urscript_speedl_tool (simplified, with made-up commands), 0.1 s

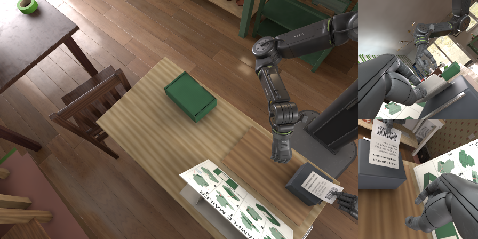R 275 927 224, 0 100 0, 7 0 -100, 15, tips 13 20 105, 13 58 106, 6 37 62, -8 34 56, -18 33 50. L 445 947 84, -62 62 48, 49 78 -38, 0, tips 13 -36 103, 14 -44 105, 6 -37 55, -8 -33 50, -18 -33 45. Base. Camera 1071, -10 92 38, 99 11 0

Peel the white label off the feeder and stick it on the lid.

right: speedl(in_tool([0.000, 0.000, 0.000, 0.00, 0.00, 0.00]), a=5)
right: rq_move(209)
right: set_thumb([0.000, 0.000, 0.000])
right: set_index([0.000, 0.000, 0.000])
right: set_middle([0.000, 0.000, 0.000])
right: set_ring([0.000, 0.000, 0.000])
right: set_little([0.000, 0.000, 0.000])
left: speedl(in_tool([0.004, -0.161, -0.085, 0.00, 0.00, 0.00]), a=5)
left: rq_move(255)
left: set_thumb([0.000, 0.000, 0.000])
left: set_index([0.000, 0.000, 0.000])
left: set_middle([0.000, 0.000, 0.000])
left: set_ring([0.000, 0.000, 0.000])
left: set_little([-0.004, -0.011, -0.015])
set_base([0.000, 0.000, 0.00])
